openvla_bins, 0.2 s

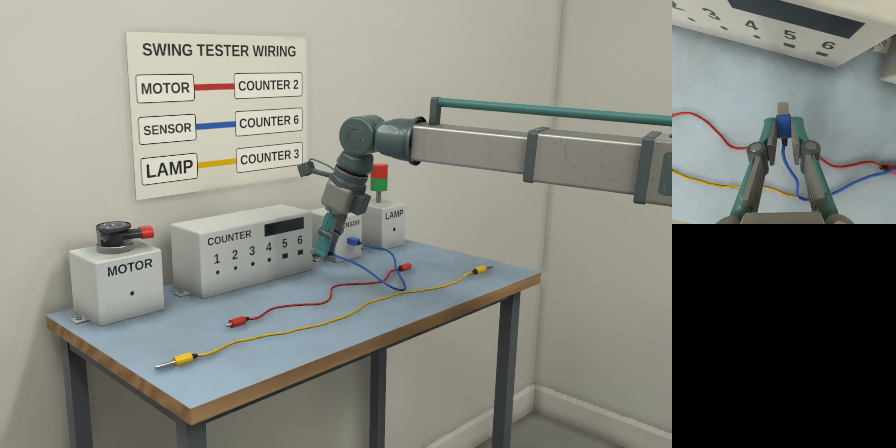R -19 42 1322, -31 88 37, 49 -19 85, 15. Base. Camera 426, 0 -97 -23

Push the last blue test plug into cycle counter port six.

124 130 145 128 153 134 0 128 128 128
